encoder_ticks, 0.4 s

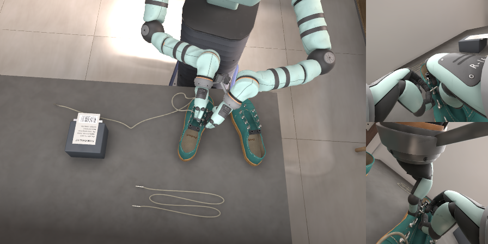R joints 56 10 -45 91 13 -92 94, 601 48 80, 47 9 -88, 89 -4 46, 0, tips 14 30 90, 15 48 92, 5 37 58. L joints 65 47 -55 98 60 -60 89, 602 69 75, 6 -45 -89, -100 4 -9, 0, tips 15 -32 90, 16 -43 91, 5 -36 57. Torso joints 211. Base. Camera 1020 50 1014, -39 -5 -92, -28 96 6
2689,2156,1533,3079,2199,1002,3113,0,14,30,90,15,48,92,5,37,58,2787,2588,1419,3159,2736,1367,3061,0,15,-32,90,16,-43,91,5,-36,57,211,0,0,2048

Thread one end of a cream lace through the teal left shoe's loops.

2677,2164,1546,3123,2203,1021,3115,7,14,26,90,15,53,92,5,37,62,2781,2601,1422,3163,2741,1376,3050,0,16,-40,86,18,-36,87,5,-36,54,211,0,0,2048
